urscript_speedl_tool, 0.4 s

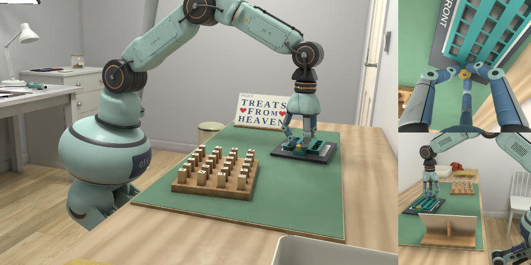R 298 293 1062, 0 100 -1, 85 -1 -52, 20, tips 0 -17 146, 17 2 145, -12 15 145. Base. Camera 345, 1 24 97, 100 -3 0

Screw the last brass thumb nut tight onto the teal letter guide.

speedl(in_tool([0.000, 0.001, 0.000, -0.02, 0.01, 0.46]), a=5)
rq_move(255)
set_thumb([0.000, 0.000, -0.003])
set_index([-0.001, 0.011, 0.003])
set_middle([-0.005, -0.010, -0.003])
set_base([0.000, 0.000, 0.000])
